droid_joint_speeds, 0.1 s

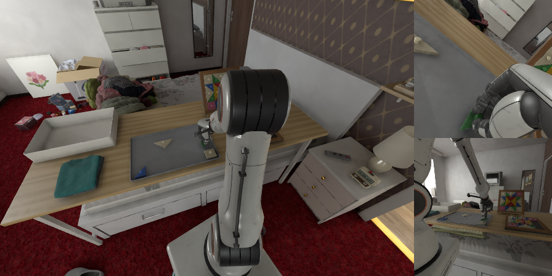R joints 28 13 126 76 15 -99, 574 -197 45, 5 0 -100, 99 -14 5, 6, tips 21 52 176, 34 79 178, 9 79 178, -14 58 85, -30 57 77. Torso joints 460. Base. Camera 11 115 728, 60 -35 -72, -50 -86 0

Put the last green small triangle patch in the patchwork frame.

[0.08, -0.22, -0.12, -1.25, 0.21, 1.12, 1.00, 0.000, 0.000, 0.000, 0.000, 0.000, 0.000, 0.000, 0.000, 0.009, 0.000, 0.000, 0.000, -0.006, 0.000, 0.011, -0.001, 0.000, 0.000, 0.00]
